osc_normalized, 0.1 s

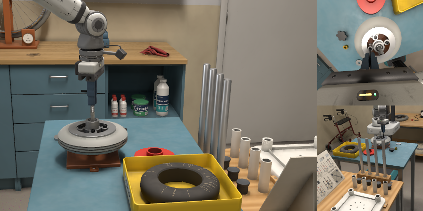R 548 271 165, 0 0 -100, -30 -95 0, 5. Base. Camera 511 -932 534, 18 94 -30, 98 -18 4

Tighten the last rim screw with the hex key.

[0.000, 0.000, 0.000, 0.001, 0.000, -0.347, 1.00, 0.000, 0.000, 0.000]
